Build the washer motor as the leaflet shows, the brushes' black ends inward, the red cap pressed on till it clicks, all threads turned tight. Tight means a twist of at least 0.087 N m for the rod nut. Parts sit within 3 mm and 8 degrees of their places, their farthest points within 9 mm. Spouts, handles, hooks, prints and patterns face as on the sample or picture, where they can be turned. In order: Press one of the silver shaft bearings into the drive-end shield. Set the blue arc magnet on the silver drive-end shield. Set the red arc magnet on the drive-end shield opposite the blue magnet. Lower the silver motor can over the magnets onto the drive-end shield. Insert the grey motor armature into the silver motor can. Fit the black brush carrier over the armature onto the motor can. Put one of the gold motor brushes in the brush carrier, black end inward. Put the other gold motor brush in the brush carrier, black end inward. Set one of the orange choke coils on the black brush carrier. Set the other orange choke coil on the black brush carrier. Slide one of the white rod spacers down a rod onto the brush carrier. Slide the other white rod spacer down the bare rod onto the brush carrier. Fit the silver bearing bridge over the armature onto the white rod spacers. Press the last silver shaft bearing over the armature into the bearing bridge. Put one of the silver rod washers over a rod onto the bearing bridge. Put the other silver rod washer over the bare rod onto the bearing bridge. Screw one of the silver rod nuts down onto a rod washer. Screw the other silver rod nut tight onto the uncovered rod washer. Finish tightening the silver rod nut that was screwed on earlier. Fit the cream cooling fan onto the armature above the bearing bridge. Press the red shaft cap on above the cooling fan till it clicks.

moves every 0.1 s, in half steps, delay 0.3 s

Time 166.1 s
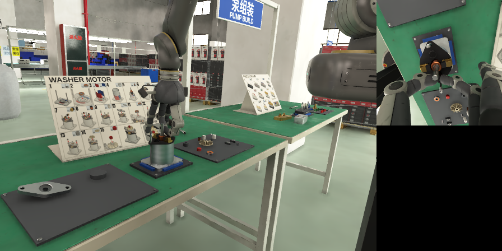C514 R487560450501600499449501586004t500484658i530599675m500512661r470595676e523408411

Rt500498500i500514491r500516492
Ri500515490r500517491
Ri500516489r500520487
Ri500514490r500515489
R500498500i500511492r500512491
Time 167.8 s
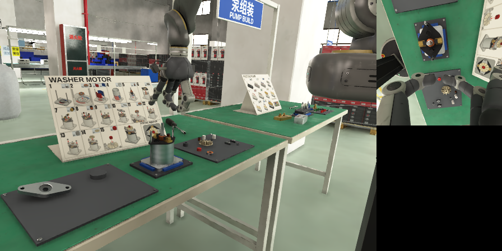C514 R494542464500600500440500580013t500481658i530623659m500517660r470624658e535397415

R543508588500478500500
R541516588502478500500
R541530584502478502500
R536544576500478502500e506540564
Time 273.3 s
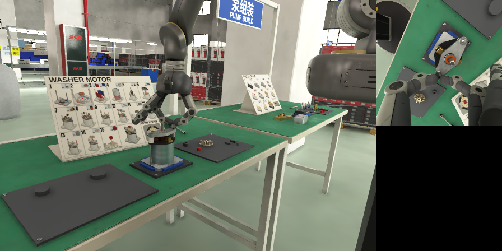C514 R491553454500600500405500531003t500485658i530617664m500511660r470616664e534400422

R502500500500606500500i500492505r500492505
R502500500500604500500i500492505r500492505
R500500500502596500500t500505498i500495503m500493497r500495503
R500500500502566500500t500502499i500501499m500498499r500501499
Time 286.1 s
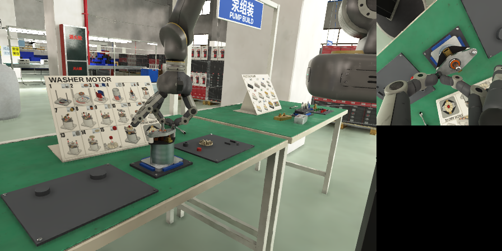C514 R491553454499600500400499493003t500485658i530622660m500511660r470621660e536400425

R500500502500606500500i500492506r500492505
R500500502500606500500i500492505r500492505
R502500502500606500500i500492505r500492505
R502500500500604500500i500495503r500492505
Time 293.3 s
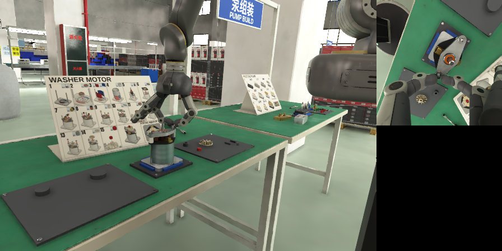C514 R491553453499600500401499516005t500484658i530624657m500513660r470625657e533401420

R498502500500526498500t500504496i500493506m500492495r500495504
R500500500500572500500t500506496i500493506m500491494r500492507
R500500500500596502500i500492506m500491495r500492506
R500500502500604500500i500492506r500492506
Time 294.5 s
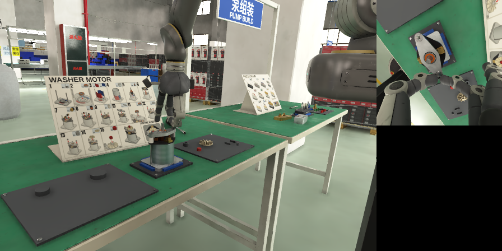C514 R491553454500600500477500597003t500485658i530605671m500511660r470606671e527403410

R500500500500474500500t500498500m500502500
R500500502500428500500t500497500m500502500
R498500502500404500500t500498500i500505497m500503500r500504497
R498500500500396500500i500507495m500502500r500507495
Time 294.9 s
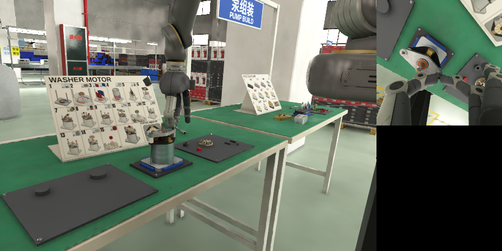C514 R491553454500600500515500599003t500485658i530605671m500511660r470605671e524405404

R500500498500394500500i500511493r500510493
R500498498500392500500i500512492r500512492
R500498500500392500500i500510492r500510492
R500500500500394500500t500505500i500507494m500496500r500508493
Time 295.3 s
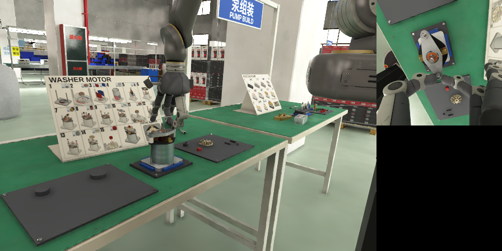C514 R491554454500600500445500583008t500483658i530610668m500514660r470611667e528403412

R500500500500398500500m500495500
R500500498500406500500t500505500m500495500e513498525
R500500500500434500500t500500499i500503497m500499499
R500500500500472498500t500502498i500500499m500496497r500499502
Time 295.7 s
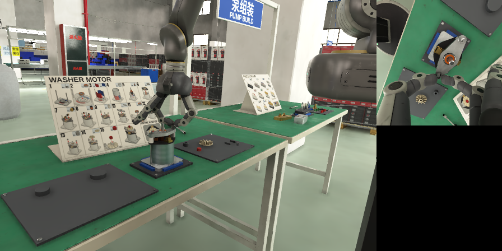C514 R491553454499600500401499516005t500484658i530620661m500513660r470622659e533401421

R498502500500526500500t500504496i500496504m500492495r500495504
R500500500500572500500t500506496i500493506m500491494r500493506
R500500500500596500500i500492506m500491495r500492506
R500500500500604500500i500491506r500492506
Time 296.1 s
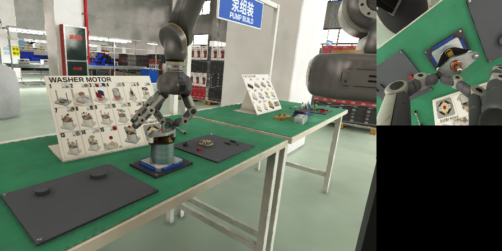C514 R491553454500600500402500479003t500485658i530621660m500512660r470624657e535400425

R500500500500606500500i500493505r500492506
R500500500500606500500i500492505r500492505
R500500500500606500500i500492505r500492505
R500500500500606500500r500492505
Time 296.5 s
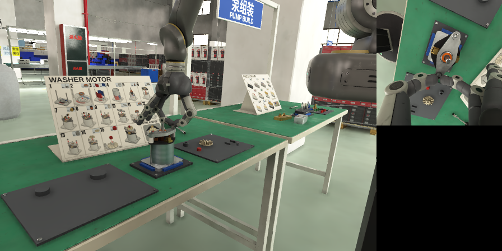C514 R491553454500600500413500550003t500485658i530611667m500511660r470615665e531401419

R500500500500604500500i500494503r500492505
R500500500500594500500t500505498i500497502m500493497r500495503
R500500500502566500500t500502499i500501500m500498499r500501499
R500500500502528500500t500499500i500503498m500501500r500505497
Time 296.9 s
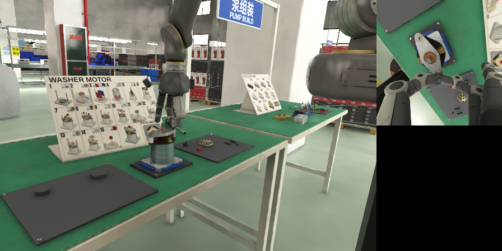C514 R491553454500600500478500597003t500485658i530604672m500511660r470605671e527403410

R500500502500474500500t500497500m500502500
R500500502500428500500
R500500500500404500500t500498500i500506496m500502500r500505497
R500500498500396500500i500513492r500511493
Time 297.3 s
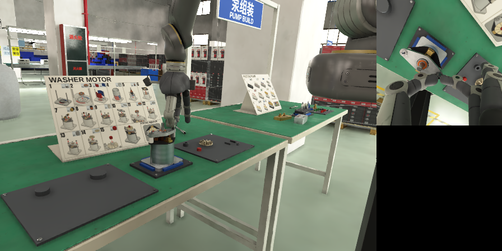C514 R491553454500600500515500599003t500485658i530604673m500512660r470605671e524405404

R498500500500394500500i500514490m500501500r500513491
R498498500500394500500i500513490m500501500r500512491
R500498500500394500500r500508493
R502500498500394500500t500505500i500508493m500496500r500506495e518496533
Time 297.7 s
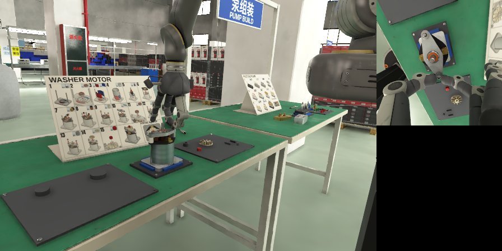C514 R491554454500600500445500583007t500483658i530613667m500514660r470613666e528403412

R500500500500396500500m500495500
R500500500500404500500t500505500
R500500500500434500500t500500499m500499499
R500502500500472500500t500502497i500503498m500496497r500498502
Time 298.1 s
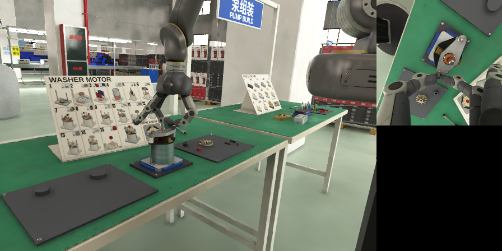C514 R491554453500600500401500516005t500484658i530619662m500513660r470624657e533401420

R498502500500526500500t500504496i500498501m500492495r500494505
R500500500500572500500t500506497i500494505m500491495r500491508
R500500500500596500500t500506497i500492506r500492507
R500500500500604500500i500492506m500491495r500492506
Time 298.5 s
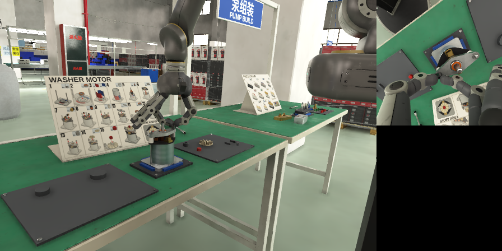C514 R491554454499600500402499479003t500485658i530622660m500512660r470624657e535400425

R500500500500606500500i500492506r500492506
R500500502500608500500i500492505r500493505
R500500502500606500500i500492505
R500500500500606500500
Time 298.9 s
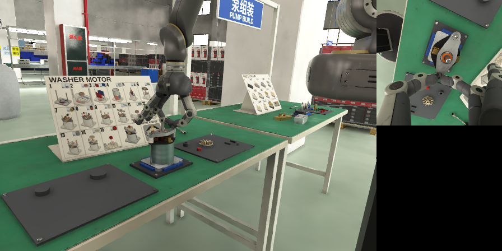C514 R491554454500600500413500550003t500485658i530613666m500511660r470613667e532401419

R500500500500604500500i500493504r500501499
R500500500500596500500t500505497i500496502m500493496r500501499
R500500500500566500500t500502499i500499500m500498499r500501499
R500500500502534500500t500499500i500504498m500501500e491508476
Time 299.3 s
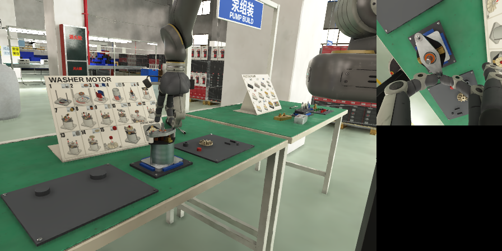C514 R491554454500600500478500597003t500485658i530605671m500511660r470606671e527403410

R500500502502512500500t500497500m500502500r500504498
R500500500500502500500
Rt500499500i500506496m500502500r500509494
Ri500511492r500513491
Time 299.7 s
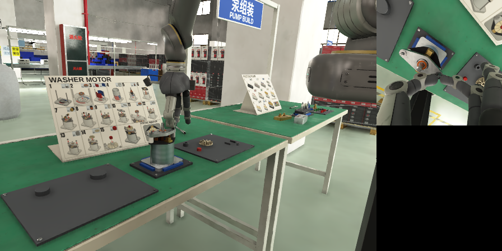C514 R491554454500600500520500598004t500485658i530604672m500512660r470602674e524406404

R500498500i500512491m500501500r500514490
R500488500i500512490r500513490
R504478502t500498500i500509493m500503500r500507494
R515466509500498500500i500506495r500505495
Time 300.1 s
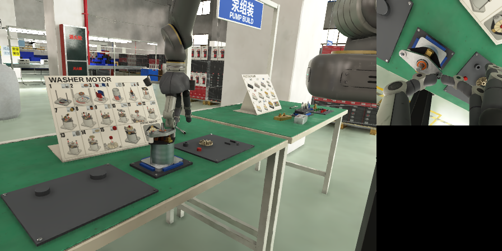C514 R491554454500600500521500598007t500483658i530613667m500514660r470613667e524406403

R529460520500496500500i500504497r500503497
R552466539500494500500r500503497
R571476554500490500500
R582484559500488498500
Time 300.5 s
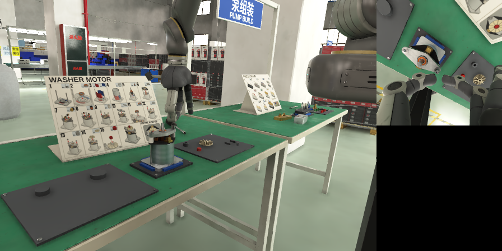C514 R493548455499600500519500598011t500482658i530623658m500516660r470622659e526403403

R584490559500490498500
R581496557500490500500
R582498559500488500500
R584500561500488498500
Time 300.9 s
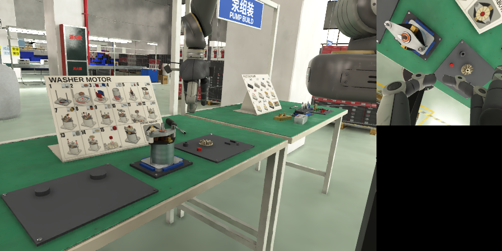C514 R509543467500600500512500599012t500481658i530625657m500517660r470624657e534396410

R584504559500488498500
R581510557500488500500
R579516558500488500500
R577528558500488500500
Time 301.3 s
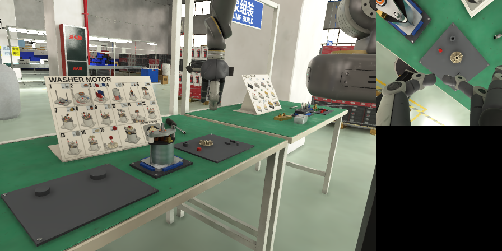C514 R527543480500600500503500600012t500481658i530625657m500517660r470625657e542394422

R573540554500490500500
R565558546502490500500
R556570541502490500500
R542576530500490500500e508552570
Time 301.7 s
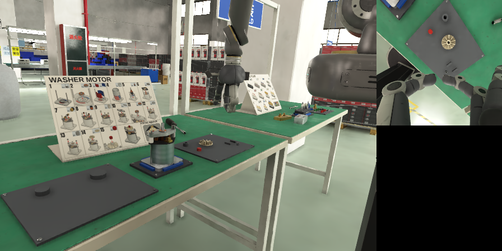C514 R545548493499600500494500600012t500481658i530625657m500517660r470625657e549396436

R525574519500492500500e506552562
R513566509502494500500
R506552506502496500500
R504534502502498500500
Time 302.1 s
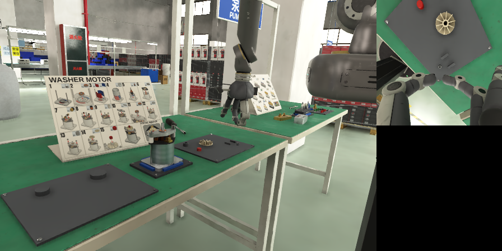C514 R556563501500600499486501599012t500481658i530625657m500517660r470625657e552406453

R500520500502498500500
hold
R500502500
hold
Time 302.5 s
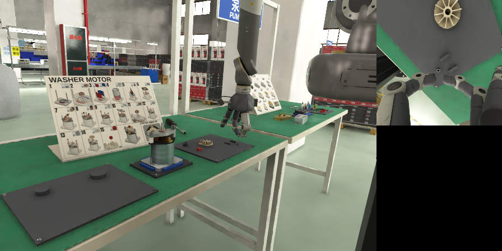C514 R557573502500600500483500599012t500481658i530625657m500517660r470625657e553414461

hold
R500506500500498500500
R500514498500496500500
R500520498500496500500
R500522498500496500500
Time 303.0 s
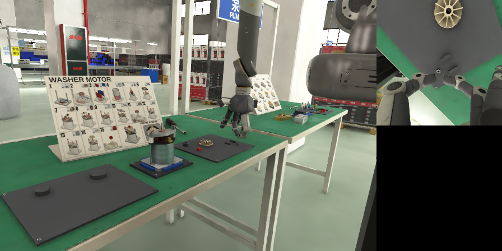C514 R557574502500600500482500598012t500481658i530625657m500517660r470625657e553415462

R500522500
R500518500
R500512500
R500506500
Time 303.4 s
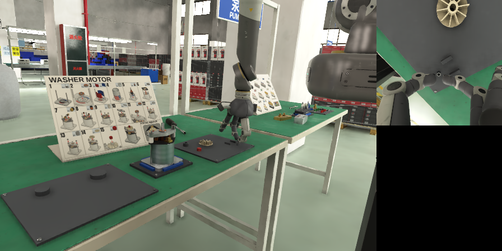C514 R557579501500600500479500598012t500481658i530625657m500517660r470625657e554417464

hold
hold
Rt500505500m500496500
R500500500m500495500
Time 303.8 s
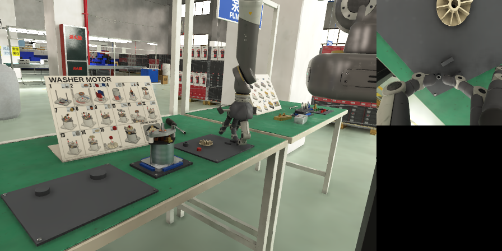C514 R557581501500600500479500598012t500481658i530625657m500517660r470625657e554420466

Rt500505500m500495500
R500502500t500504500m500495500
Rt500504500m500495500
Rt500500499m500498499
Rt500502497i500497502m500495496r500496504
Rt500504496i500493506m500491494r500493506
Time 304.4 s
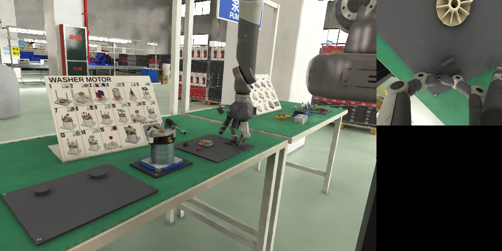C514 R557581501500600500479500598003t500486658i530625657m500512660r470625657e554420466

Rt500505496i500492507r500493506
Rt500506496i500492506m500491495r500492506
Ri500492506r500492506
Ri500492506r500492506
Ri500492505r500492505
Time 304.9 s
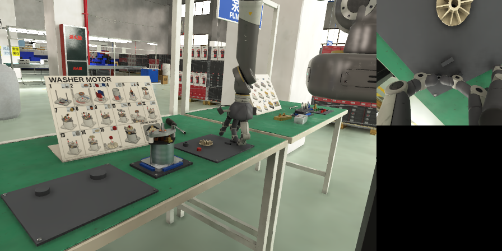C514 R557582501500600500479500598003t500485658i530620661m500511660r470619662e554420466

R500498500i500492505r500492505
R500492500r500492505
R500484498i500492505r500492505
R500466498500494500500i500493504r500492504
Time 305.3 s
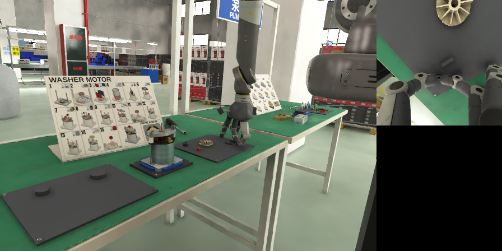C514 R557581501500600500479500598003t500485658i530611668m500511660r470610668e554420466

R500448498500488500500
R494426494500480500500
R487412491498474500500i500497501r500496501
R479406481498468498500
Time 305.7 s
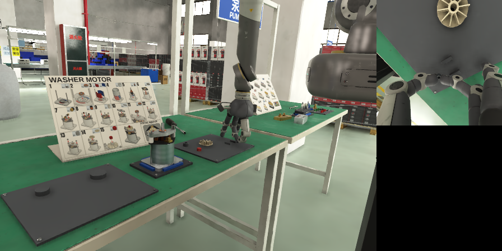C514 R557577501500600500478500597003t500485658i530603673m500511660r470601674e554416464

R468408474498466498500
R458416466498466498500i500497501
R450424461500464498500
R441438455500464500500
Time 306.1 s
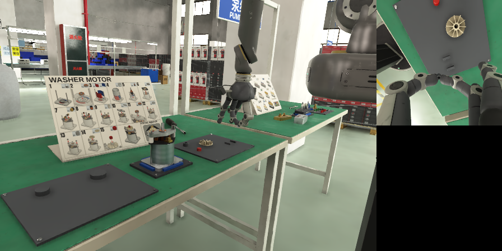C514 R554559499500600500460500591003t500485658i530598675m500511660r470595676e556403452

R437450450498464500500
R435460448498464498500
R433470448498466498500
R429478444498466498500
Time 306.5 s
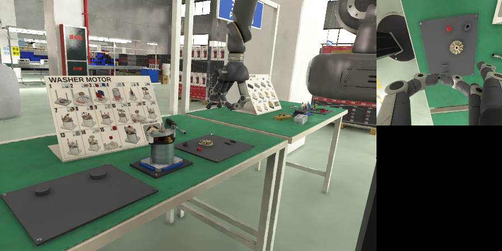C514 R543542491500600501437499577003t500485658i530596676m500511660r470594676e557391436

R429486444498464500500
R429490444500464500500
R429494444500466500500
R429498442498466500500
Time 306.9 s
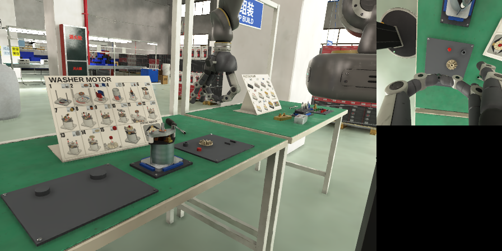C514 R529535479501600500418501558003t500485658i530595676m500511660r470594676e556387426

R429502442498464500500e473508476
R427504442500464500500e470510474
R422504440500466500500
R424506438500466500500
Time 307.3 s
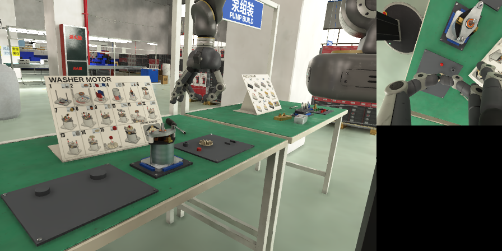C514 R513534466501600500406501533003t500485658i530595676m500511660r470594676e552387420

R422510440500466500500
R420516438500466502500
R422524438500466500500
R433532446500470500500
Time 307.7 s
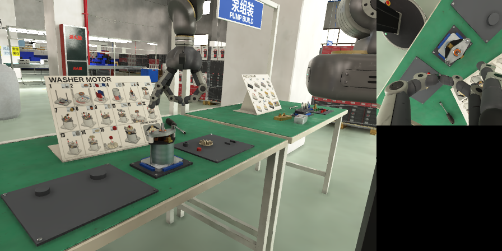C514 R496535453502600500400502507003t500485658i530595676m500511660r470594676e545389415

R445540455500476500500
R466544474500484502500
R485544489498490502500
R498532500
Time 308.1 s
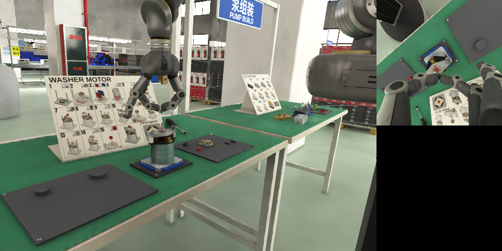C514 R480540440502600501402503481003t500485658i530595676m500511660r470594676e536395412

R502520502
hold
hold
R500500500
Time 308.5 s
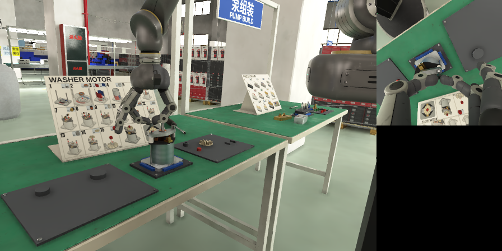C514 R475549436502600500404502473003t500485658i530595676m500511660r470594676e529402413

hold
hold
R502504500502498500500
R502508502
R500510502
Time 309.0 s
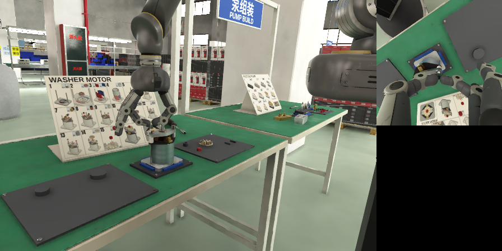C514 R475550436502600500404502473003t500485658i530595676m500511660r470594676e529402413

R500510502
R500510500
R500508500
R500504500
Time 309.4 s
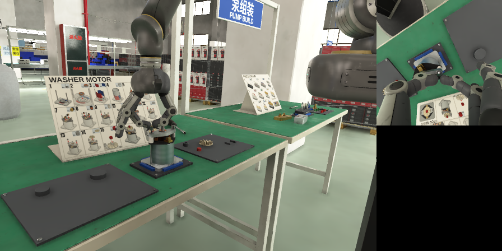C514 R475551436502600501404502472003t500485658i530595676m500511660r470594676e528403413

hold
hold
R500502500498500502500
R500500500498506504500
R500500500500538502500
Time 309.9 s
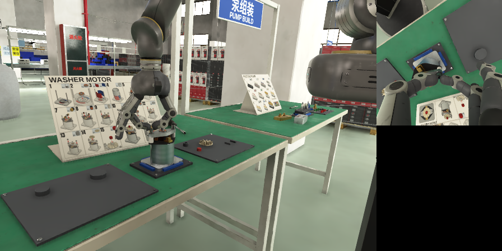C514 R475553436502600501404502472003t500485658i530595676m500512660r470594676e528404413

R500500500500574500500
R500500500500596500500
R500500502500604502500
R500500502500606502500
